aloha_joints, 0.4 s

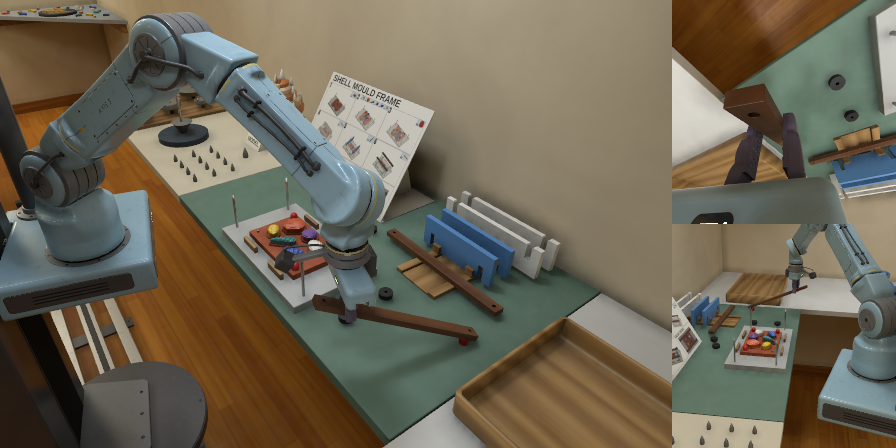R joints 42 47 -8 79 -11 65 -65, 476 -440 144, -1 0 -100, 8 100 0, 23. Torso joints 510. Base. Camera 265 -961 657, 29 78 -55, 94 -35 0
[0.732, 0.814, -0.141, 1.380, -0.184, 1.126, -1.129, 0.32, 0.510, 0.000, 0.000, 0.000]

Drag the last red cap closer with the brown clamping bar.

[0.751, 0.755, -0.162, 1.506, -0.145, 1.051, -1.163, 0.00, 0.509, 0.000, 0.000, 0.000]
